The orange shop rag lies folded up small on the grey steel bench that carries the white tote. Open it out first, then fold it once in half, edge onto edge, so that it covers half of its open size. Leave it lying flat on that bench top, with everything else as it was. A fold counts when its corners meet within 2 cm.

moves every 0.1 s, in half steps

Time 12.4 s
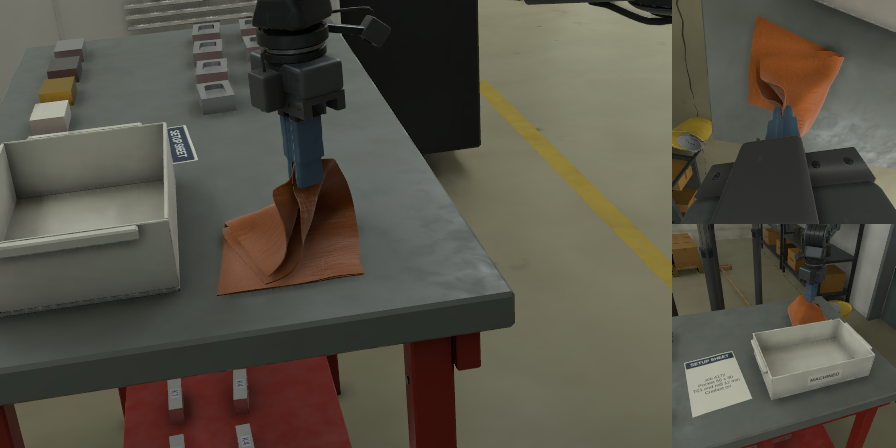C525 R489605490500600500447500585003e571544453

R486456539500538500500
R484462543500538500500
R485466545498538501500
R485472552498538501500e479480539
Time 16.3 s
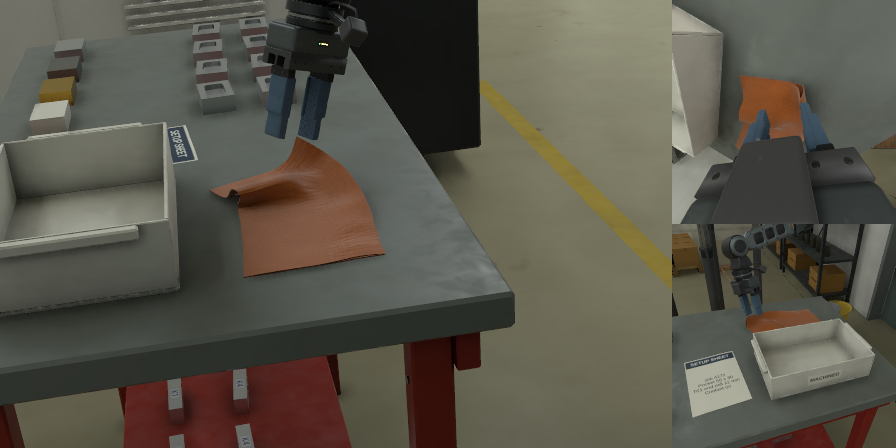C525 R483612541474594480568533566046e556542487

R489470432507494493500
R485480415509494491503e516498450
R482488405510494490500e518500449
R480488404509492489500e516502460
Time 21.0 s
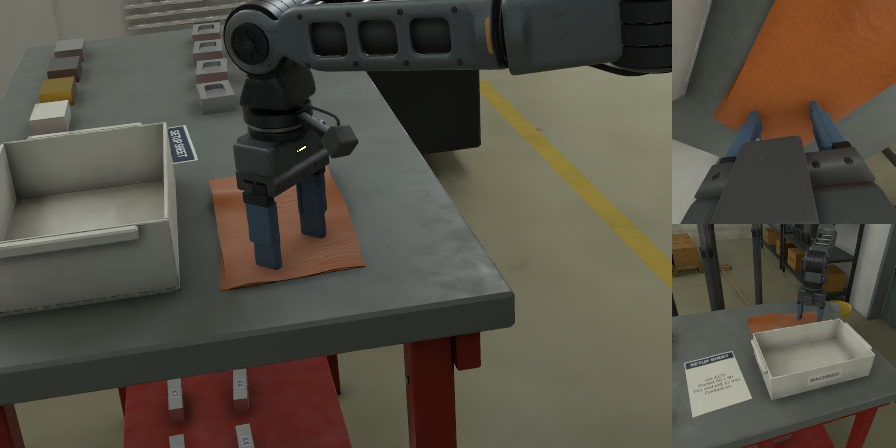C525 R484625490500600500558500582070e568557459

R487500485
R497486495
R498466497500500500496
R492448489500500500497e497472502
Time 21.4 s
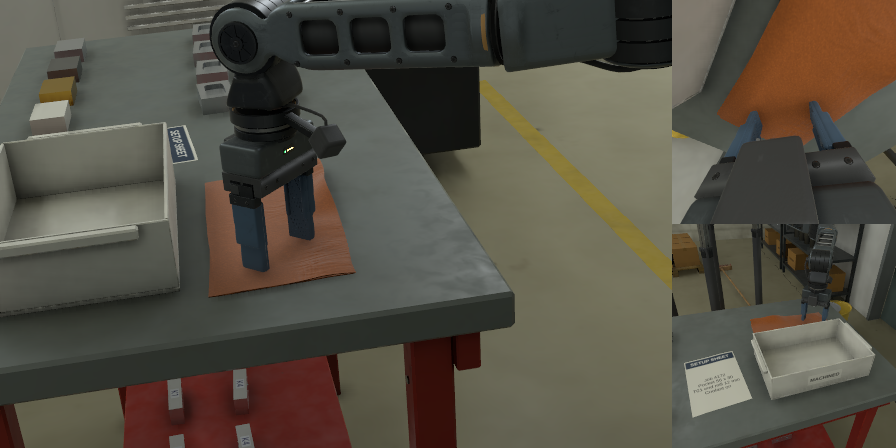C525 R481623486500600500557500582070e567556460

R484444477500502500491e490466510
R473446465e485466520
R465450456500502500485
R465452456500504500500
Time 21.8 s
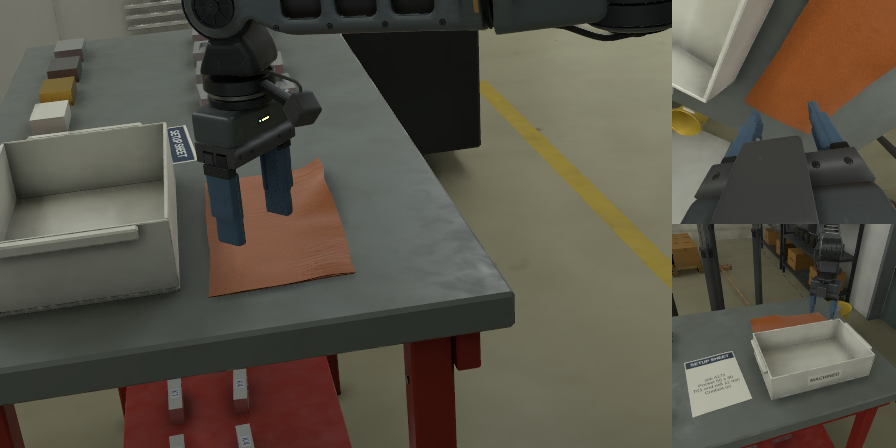C525 R476612480500600500558500582064e564549464

R467460460
R475468468500502500500
R485480481
R493486490
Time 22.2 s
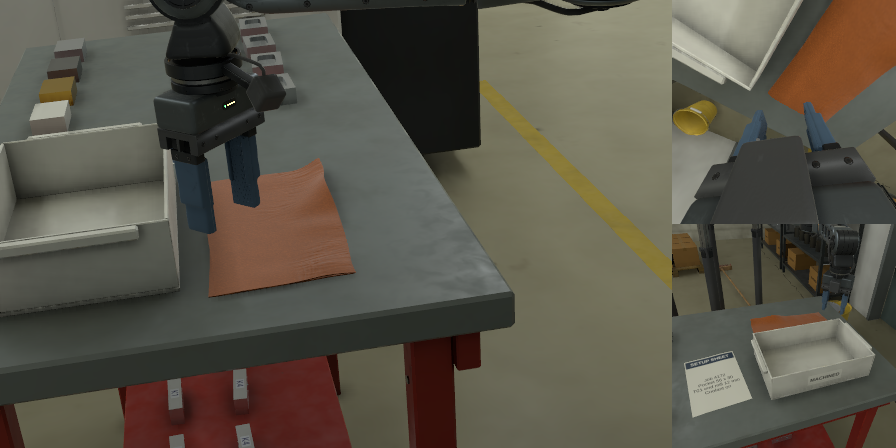C525 R470606473501600501559499581055e560546474

R497492495
hold
hold
hold
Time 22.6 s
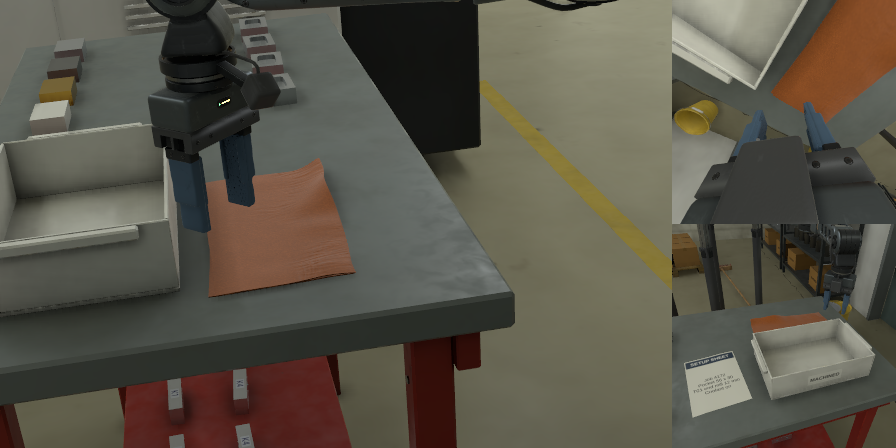C525 R469606472500600500559500581055e559546476

R502522499
R500550500
R501566502
R501562502
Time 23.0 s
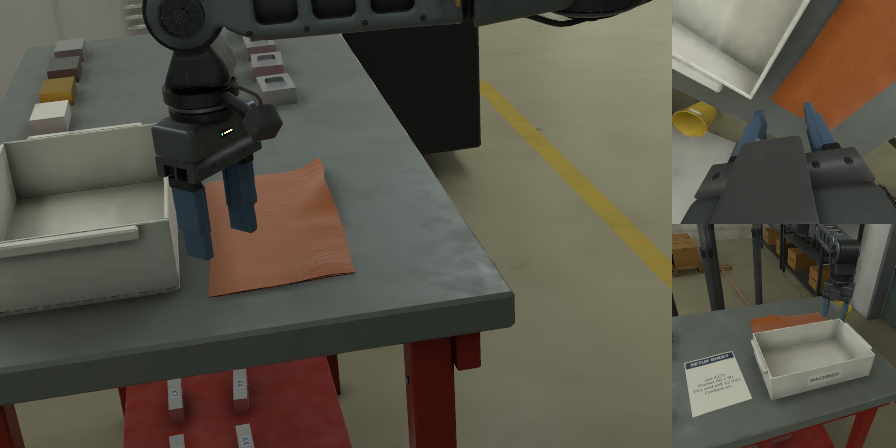C525 R469614472500600500559500581055e559551478

R500552500
R500540500
R503530500
R503520500
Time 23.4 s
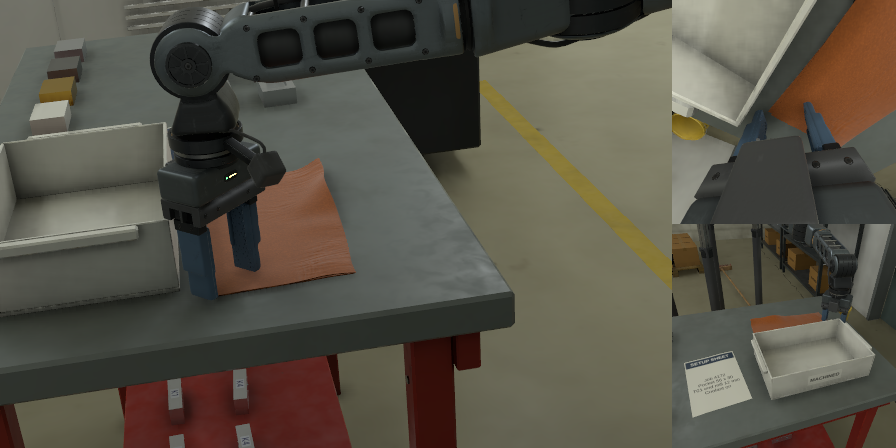C525 R469624472500600500559500580055e558556482

R503508500
hold
hold
hold
hold
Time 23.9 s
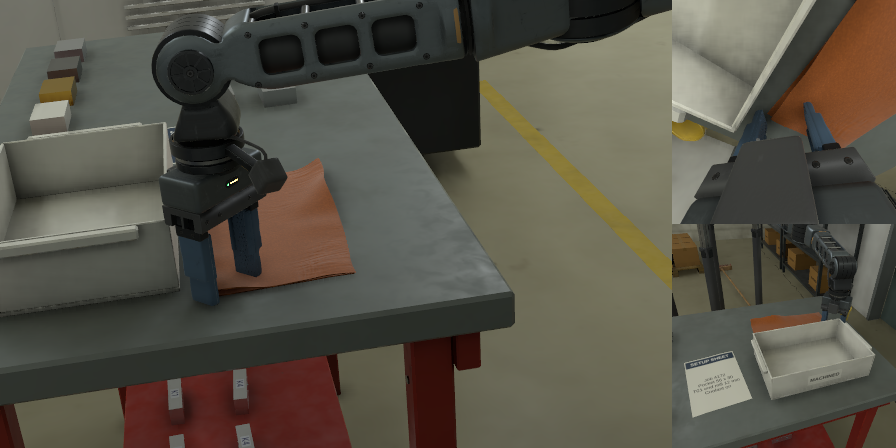C525 R469625472500600500559499580055e558556482

R505502504498500501460
R507500507498500501460
R510500510498500501460
R511500512
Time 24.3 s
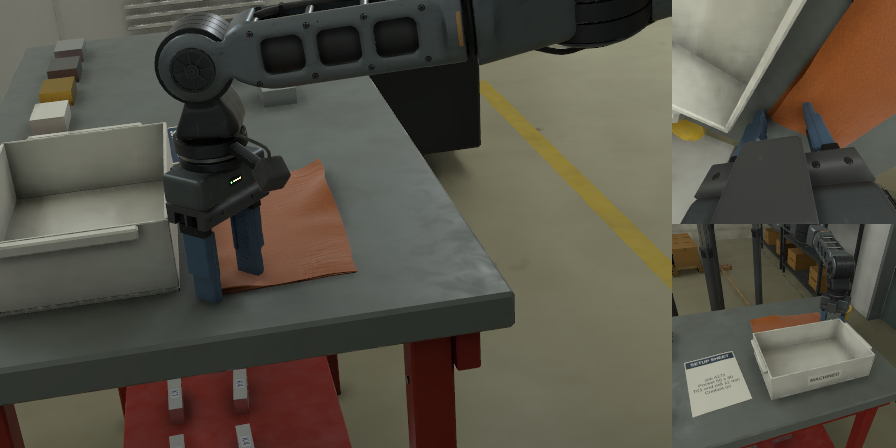C525 R469625473500600500559500580049e559557478

R510500510500500500460
R510500510500500500490e507496483
R510500510500500500490
R509500509500500503490
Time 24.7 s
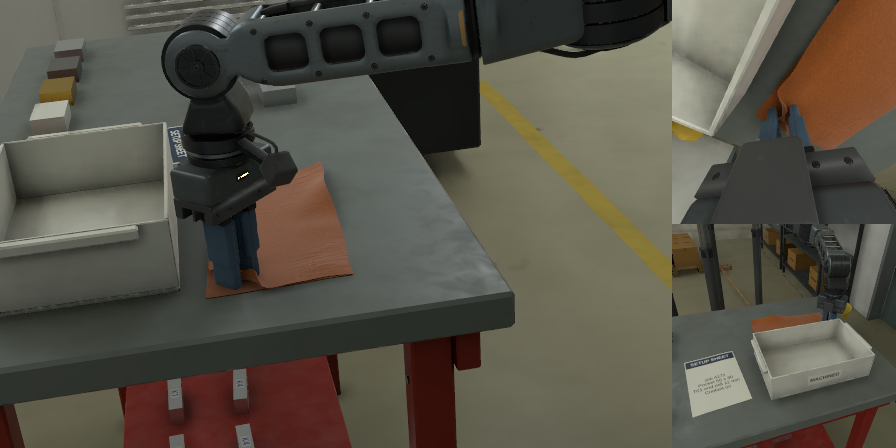C525 R471625475500600500560500580017e560556474

R506500505501500502494
R504500502500500500494
R504500502500500500490
R503498500498500501493
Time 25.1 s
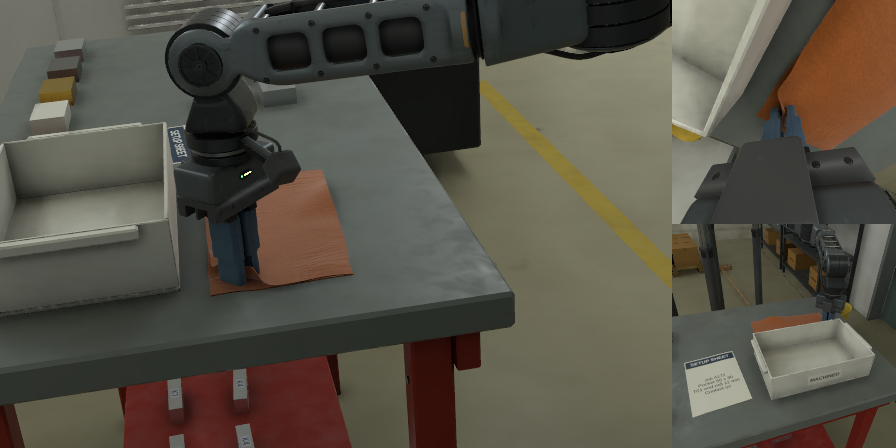C525 R471625476500600500560500580010e561556472

R503490498500500500495
R503480500
R501468502
R501464502
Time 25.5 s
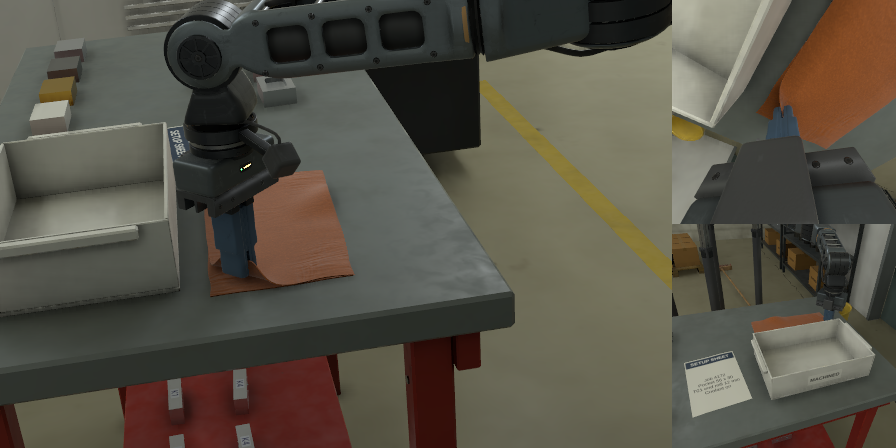C525 R472623476500600500560500580002e561555471

R502474503
hold
R503496500
hold
R503492500498502501500
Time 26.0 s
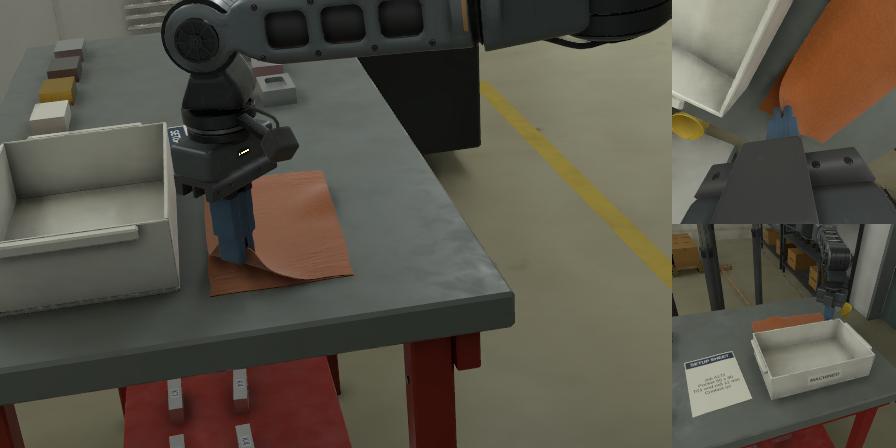C525 R472619476500600500560500580002e561553471

R509472506498516501500
R517452510498530501500
R522440514500538500500
R526442516500538500500
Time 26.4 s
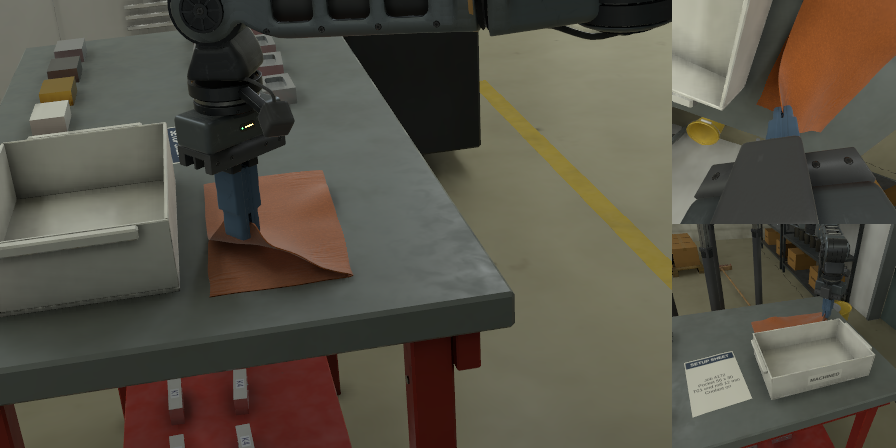C525 R473613477499600500570501571002e564550466

R530444518500540500500
R534448520500540500500e519468465
R542456525500538500500
R549460524500538500500
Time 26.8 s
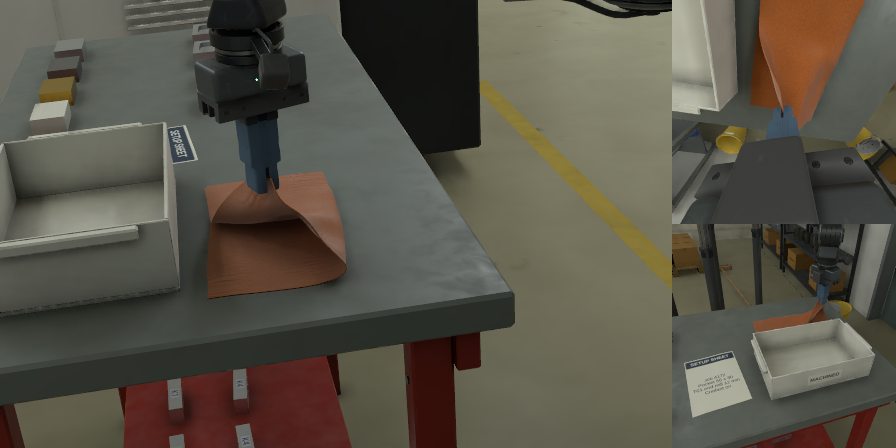C525 R481602482499600499589501546002e568544458

R554468525502538499500
R556472524503538500500
R560478524502538503500
R565484520503538505500e539498451
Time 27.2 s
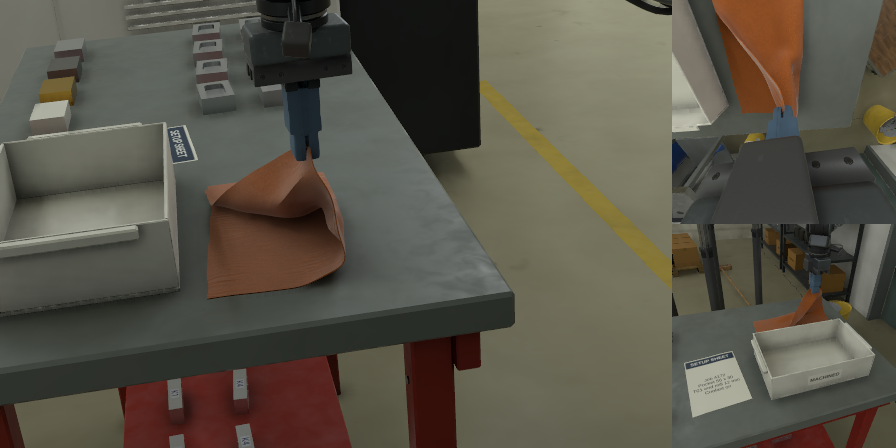C525 R490597486499600501597501523002e575543449

R565492516506538505500e548502450
R562500513510536508500e548514447
R562510508511536509500e555526447
R561508506511534512500
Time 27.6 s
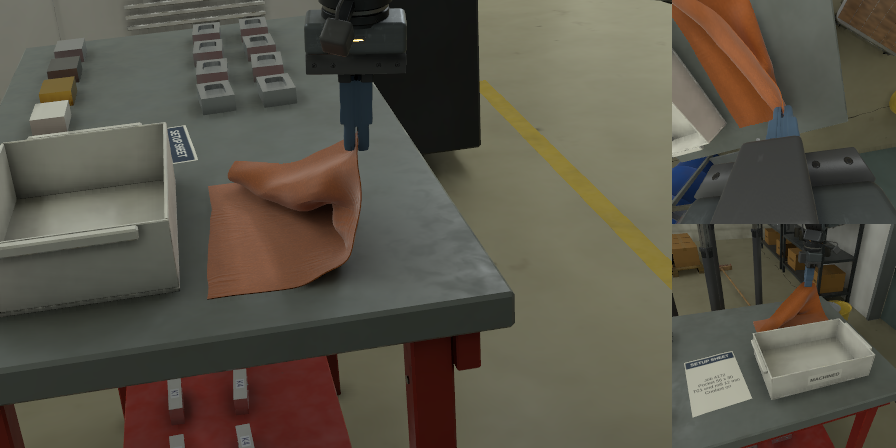C525 R503597489494600507600506497002e585544438

R560520502511534512500
R554522501512534514500
R552528498510534515500
R548534496509534516500
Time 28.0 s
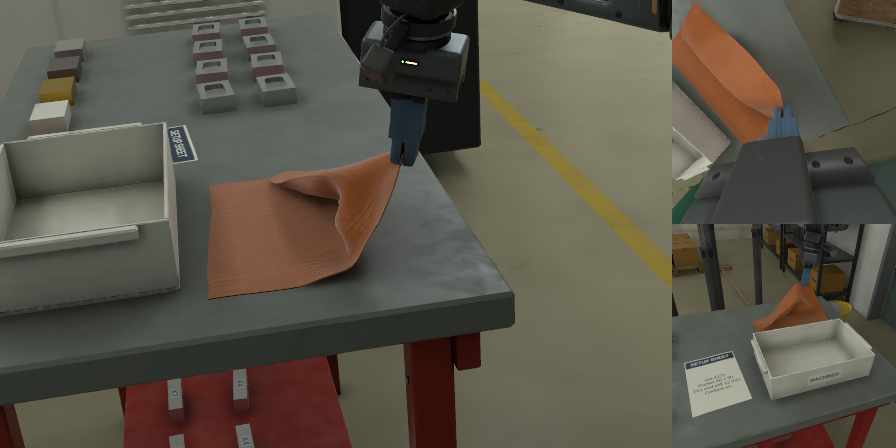C525 R516602489487598518594518471002e598553428

R546540492510534518500
R543548492510532518500e568554472
R537552494509526516500
R530554494506520513500
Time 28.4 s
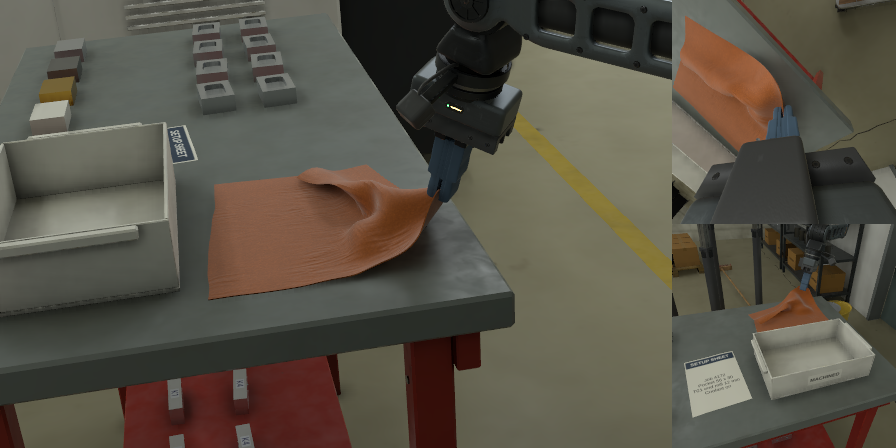C525 R524611488481594527584530454002e611564422

R521552495505512507500
R513542498502506503538
R506524501
R503506500
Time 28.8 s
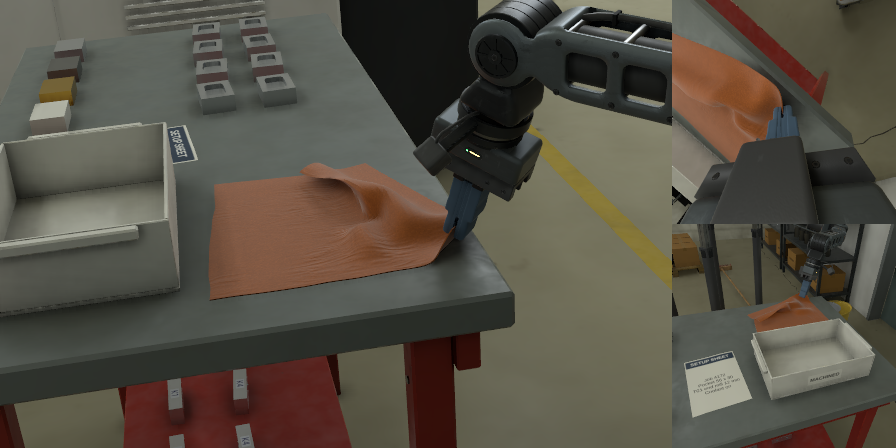C525 R528621487479593532578535449002e617572422

hold
hold
hold
hold
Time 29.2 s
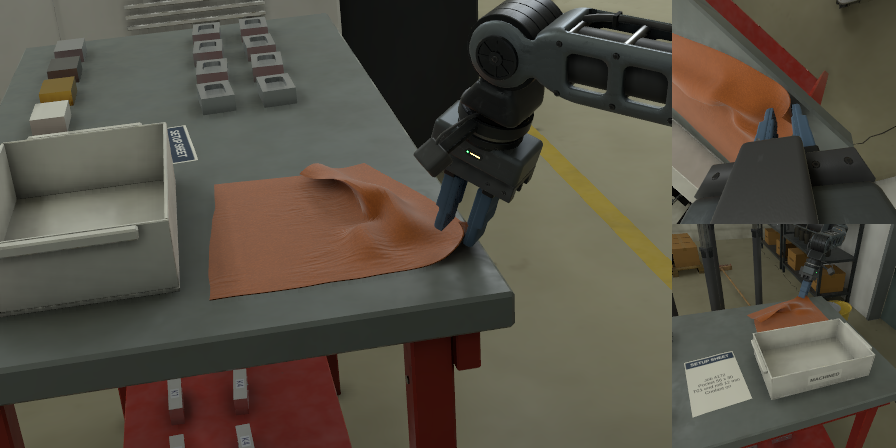C525 R528622487479593532578535449024e617572422

R501498502
hold
hold
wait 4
R501492502500500500503
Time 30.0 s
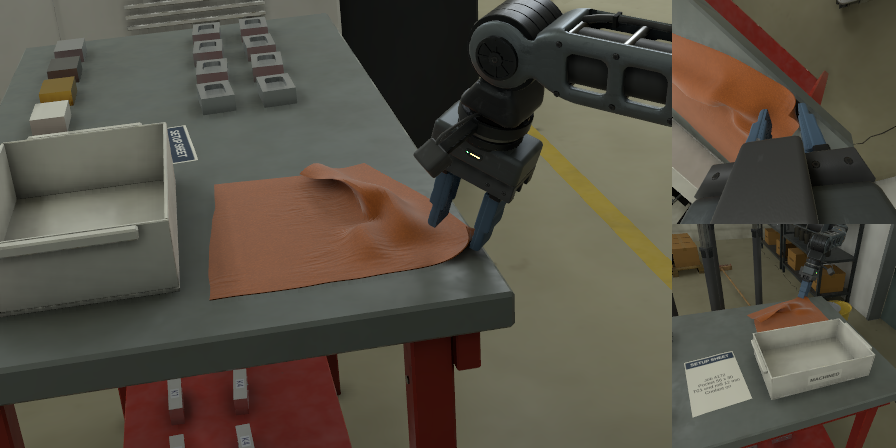C525 R528622487479593531578535449040e617572422

R500468503
R498442504497498500506e485460496
R492438510495492496500
R484450519494484492505
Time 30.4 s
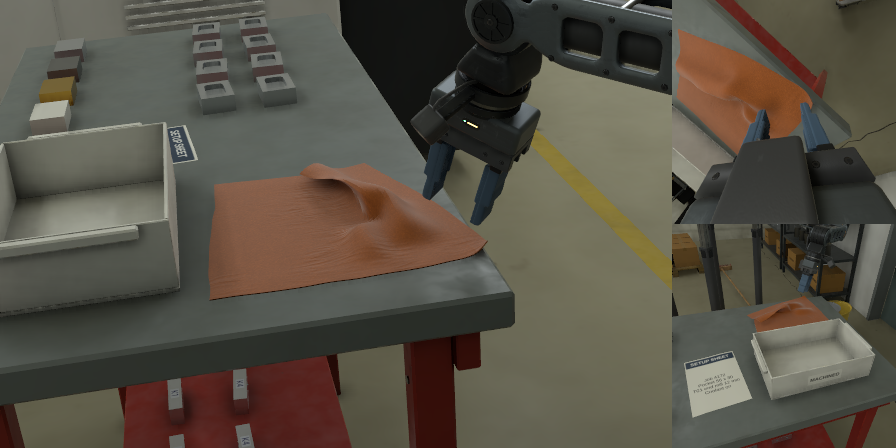C525 R528614487479593530579534449046e614566421

R472466527492476489500
R464478532487470485500
R462486534486470483500
R461486535486468483504
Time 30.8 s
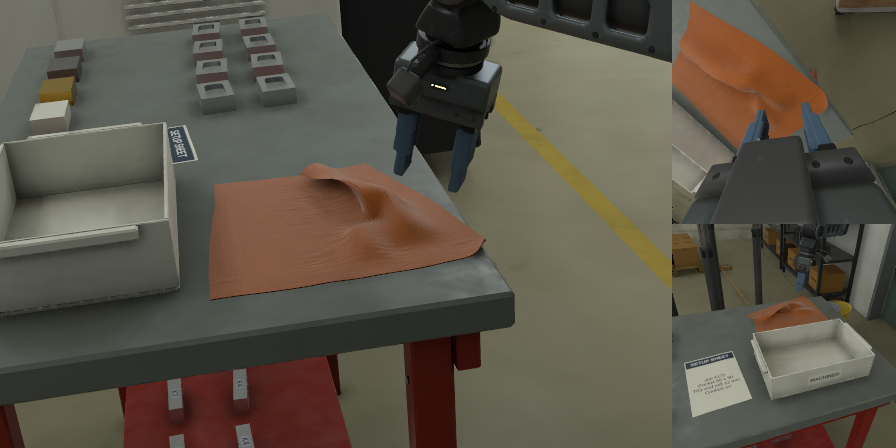C525 R520608493485597518591521464049e600558427

R464486535487468485500e424458548
R465486537487468485500
R464484535487468485500
R460484537489468484500
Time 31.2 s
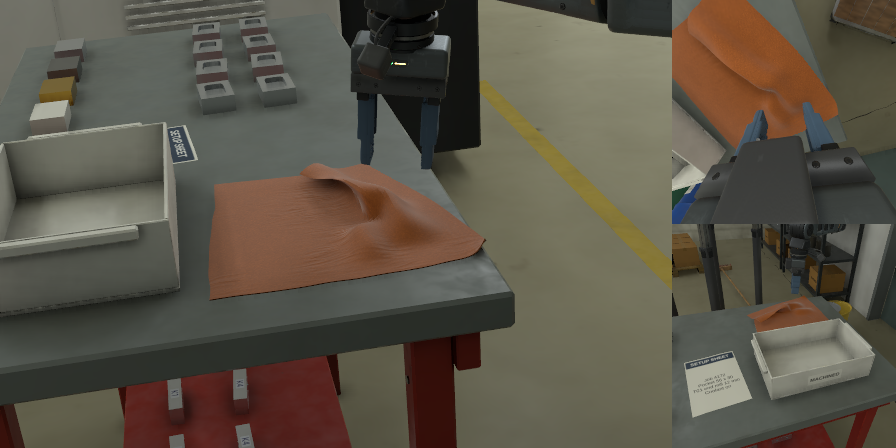C525 R513606500493600506599508485053e585550438

R455482544491462487500
R448478551493454490503
R439476560497444495500e437478578
R433476564499440498500e441480583
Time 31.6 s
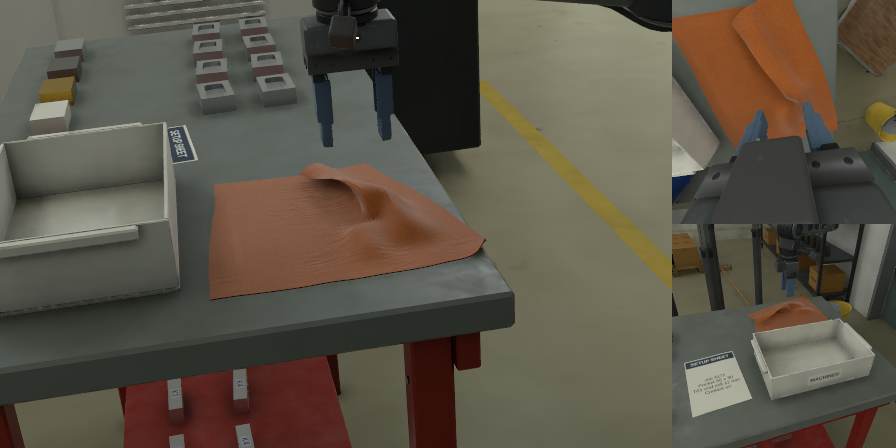C525 R501602510500600500598500518053e571546454

R435476560500444500500e450486579
R443478552501452502500e459492570
R462486536500466503500e474494550
R477490523498478501500e486496532
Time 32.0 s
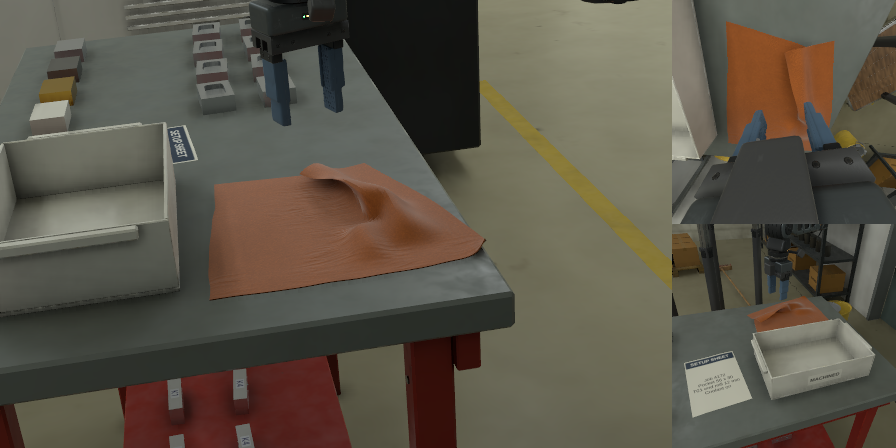C525 R489599521500600500586500550056e562543468

R489492512500488500500
R496492505
hold
hold
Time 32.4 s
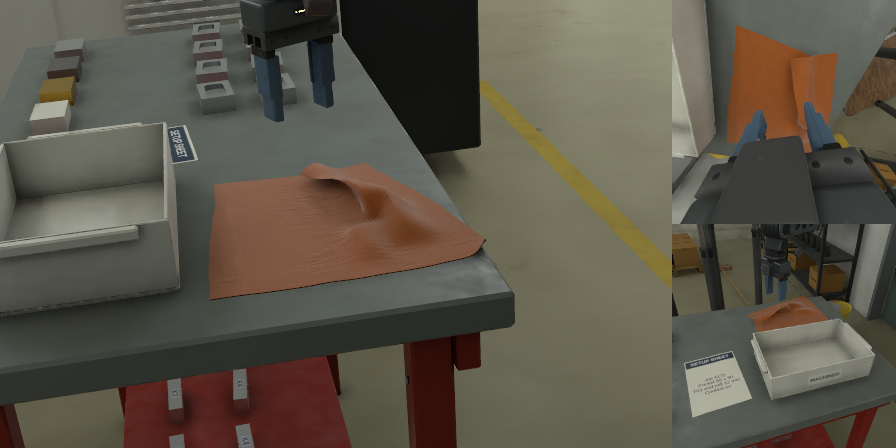C525 R488598523500600500584500555056e561543471

R516510509500472500500
R529522517500442500500e507514485
R534530520500428500500e509520484
R534526518500428500500e507514485
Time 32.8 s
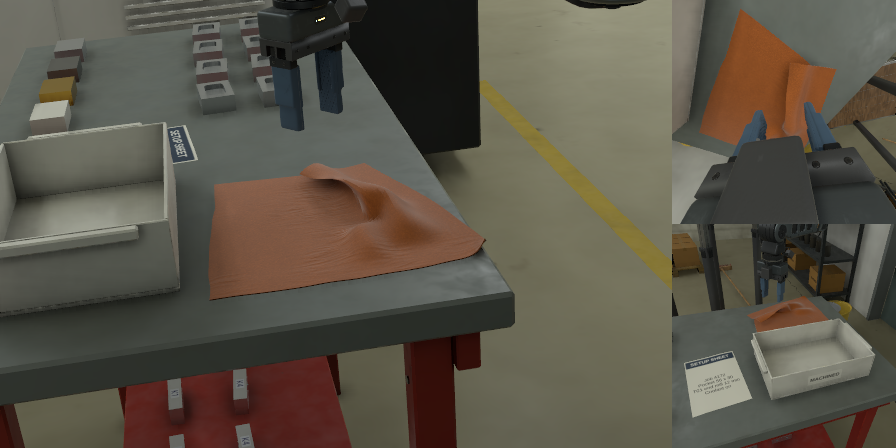C525 R492602525500600500562500579056e562546469

R535528519500430500500
R534528520500430500500
R534530520500430500500
R535530519500428500500e506524491
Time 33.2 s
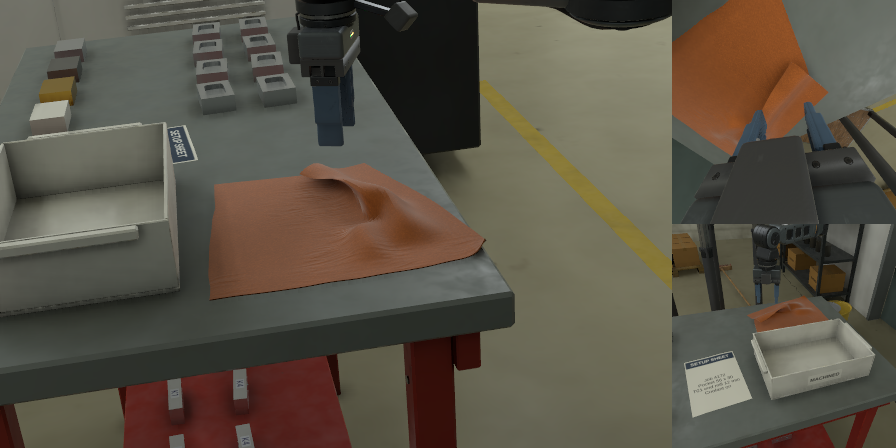C525 R499609529500600500516500599056e563550467

R534528518500428500500e508522490
R533530519502428499500e505524494
R530532518503430500500e505524494
R526534516500436500500
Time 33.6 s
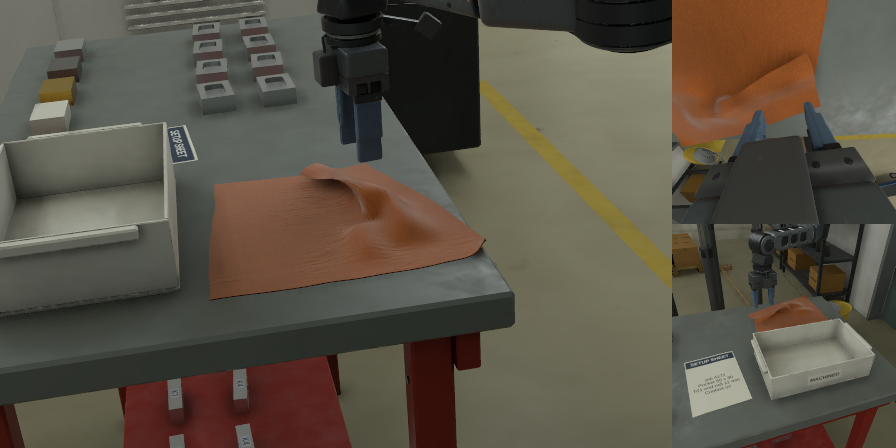C525 R505616533500600500466500594056e564555465

R520536511500460500500
R512536506
R507532503
R504524502500500500500
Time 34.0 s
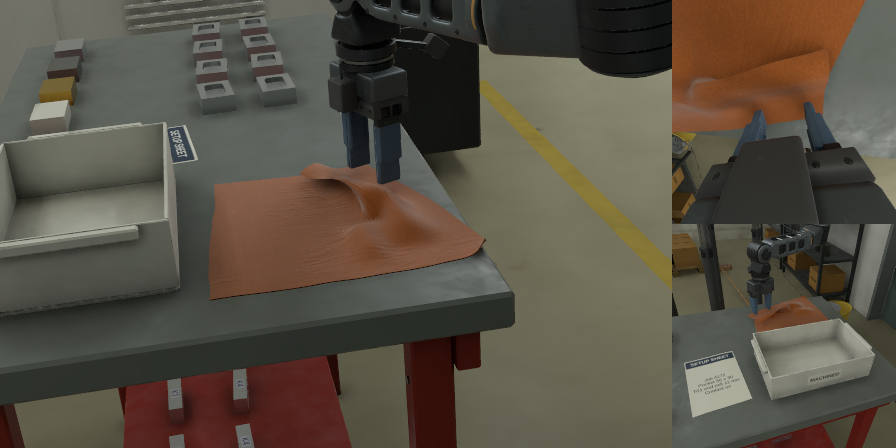C525 R508624534500600500450500586056e565560465

R501512502
hold
R501500502500500500497
R501500502500500500509
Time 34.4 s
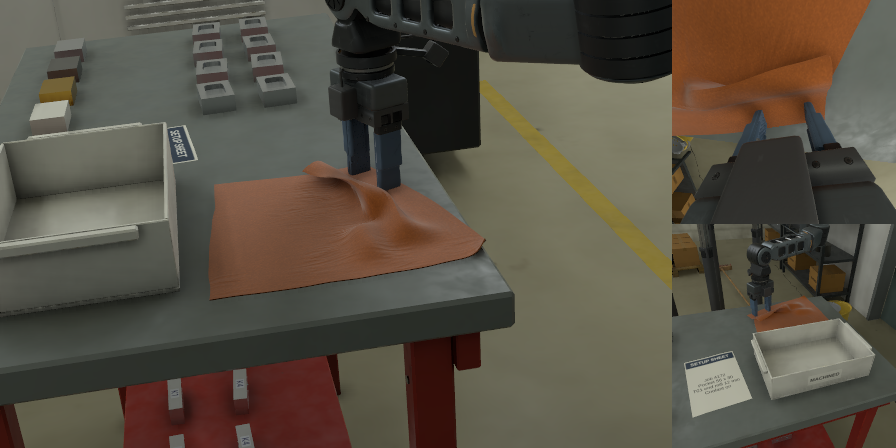C525 R508626534500600499449501586056e565561466

hold
hold
hold
hold
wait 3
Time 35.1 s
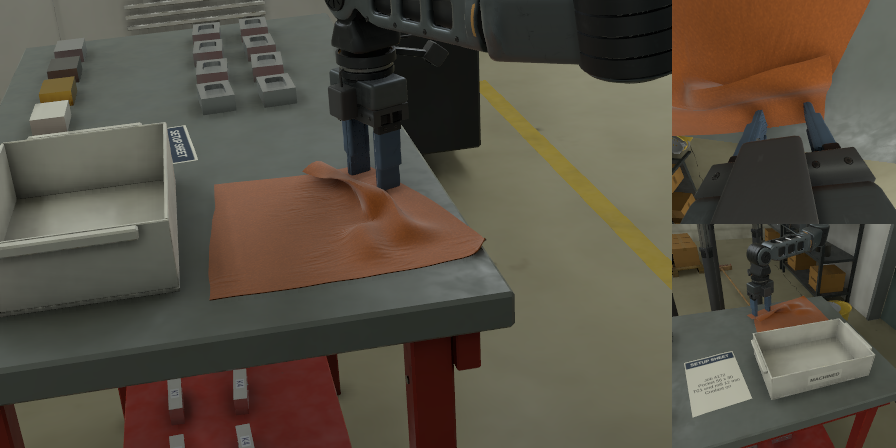C525 R508626534500600499449500586055e565561466

R529500504501522502500e507498485
R556500510501542502500e515498472
R572502513500552500500e517500471
R569502515500552500500e512500479
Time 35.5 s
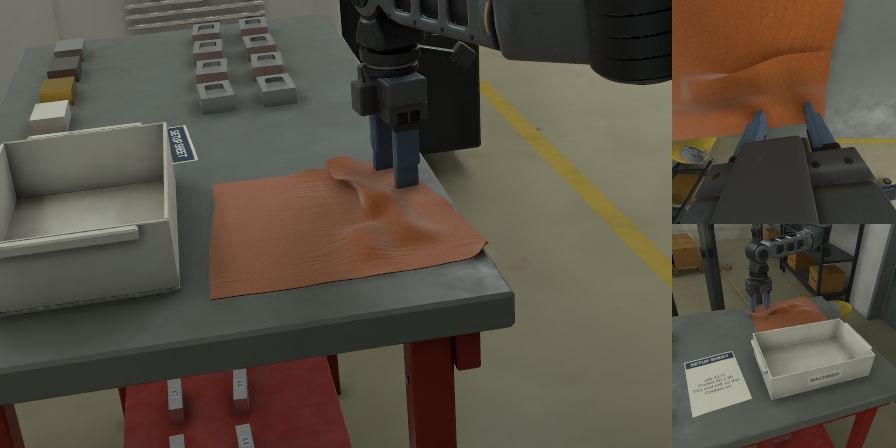C525 R516625536499600500470500596055e567560462

R547502508500534500500
R522498504
R507478503
R501454504500504500500
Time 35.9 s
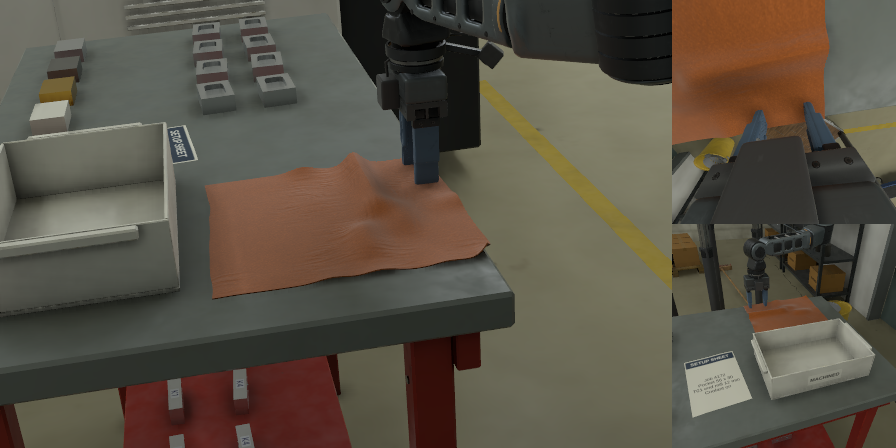C525 R522624537499600500485500599055e568560460

R497436510500524500500
R494434516500544500500
R493434522500560500500e485458518
R493436525500564500500e485456520
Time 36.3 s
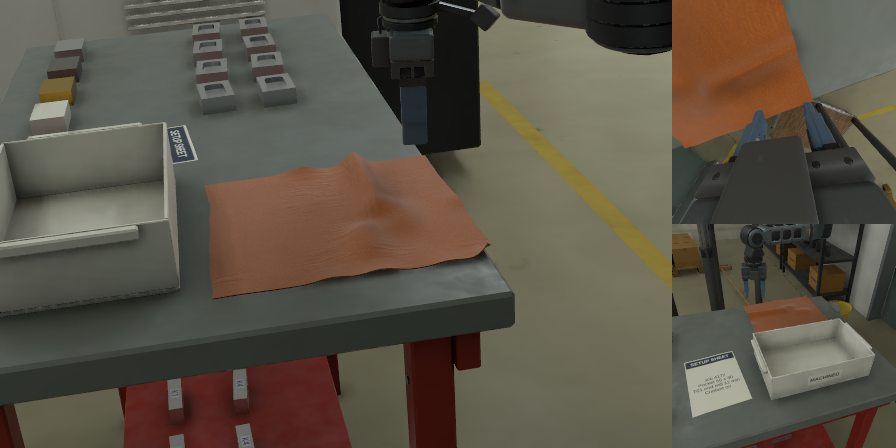C525 R521613539499600500506500600055e566553462

R492440523500562500500e484458523
R492450520498552501500
R496464515498538501500
R500474510500524500500
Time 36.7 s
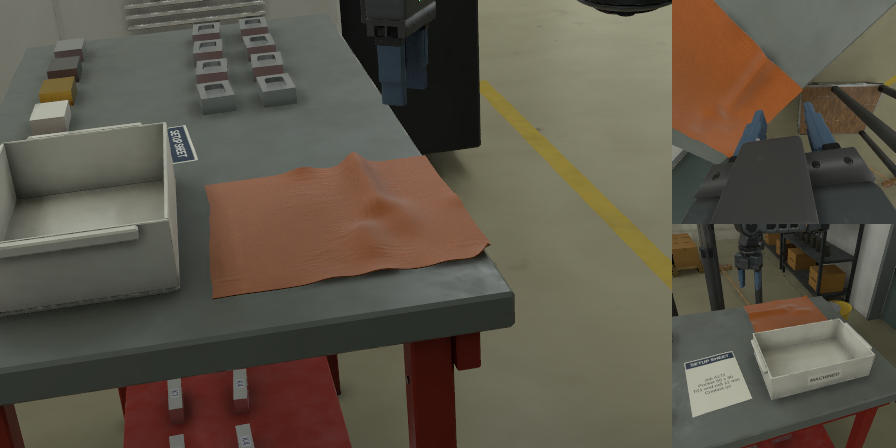C525 R519602544499600500548501588055e564546466

R501488504500512500500
R501494502
hold
R503496500500500500500
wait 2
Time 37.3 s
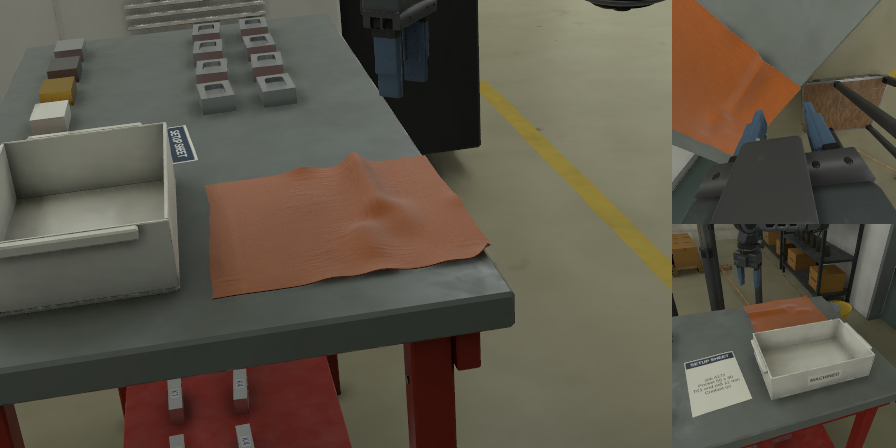C525 R519600544500600500552500585055e563545466

R509534509500494500500
R515568514498490501500
R518586515498488501500e499548508
R512578511498488501500e500540507
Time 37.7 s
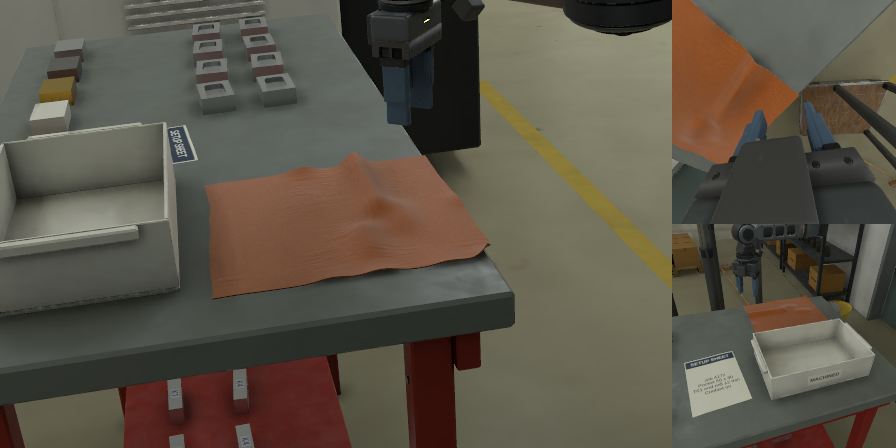C525 R520610546499600499549501587055e563552467

R510568508e500536507
R506554505e501528504
R504536502e503524500
R503524500e501514502
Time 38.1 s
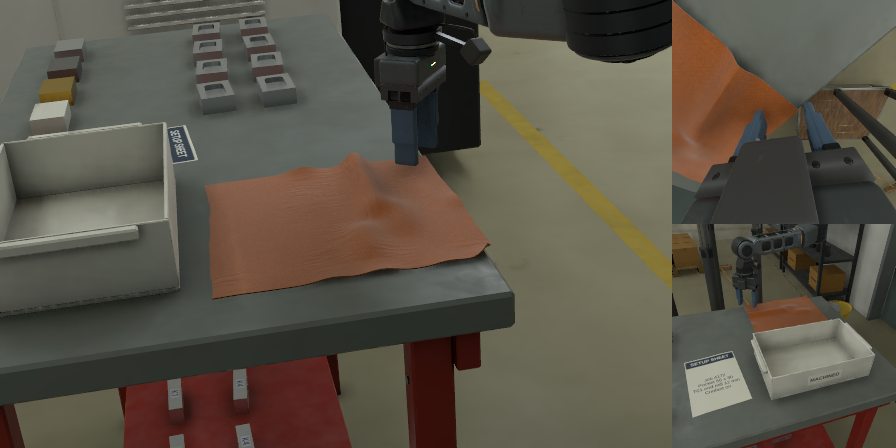C525 R522624547499600499545502589055e563558468

R503512500e500506503
Re502506499
hold
hold
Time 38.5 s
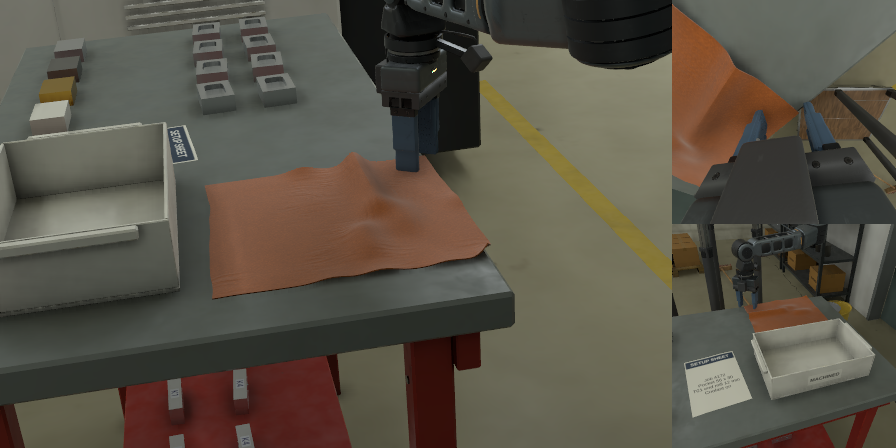C525 R522626547499600498545502589055e563559468

R499502498500500500460
R497504492500500500460
R495504489502500499460
R495502486
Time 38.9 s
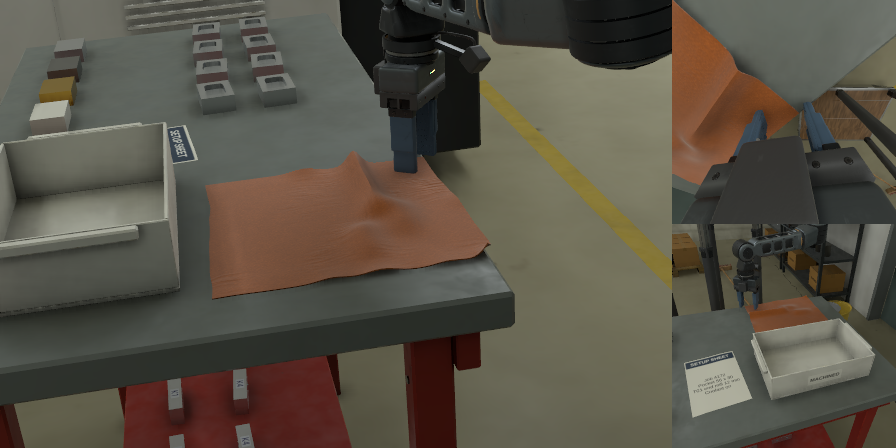C525 R521626546499600498545502589054e564559468

R496502488
R498504490503500500460
R498504490502500499490
R498504490500500500490
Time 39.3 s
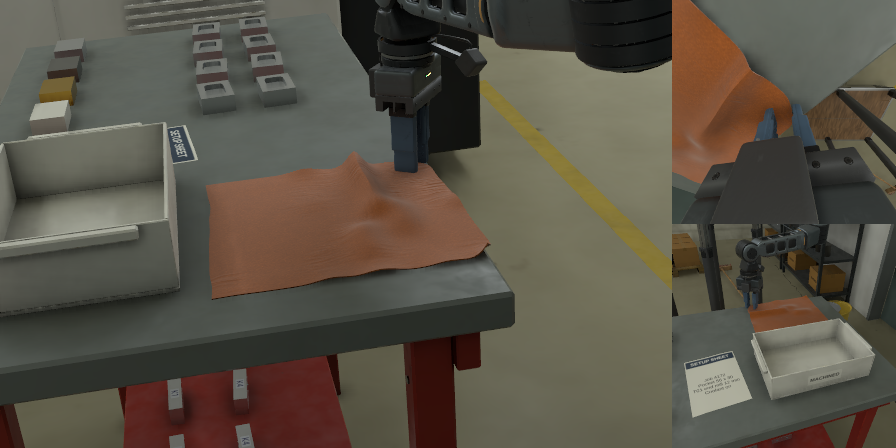C525 R520626543499600498545502590025e564559466

R499504496500500500490
R502504499502500499493
R503504500502500499490
R504502502500500500492
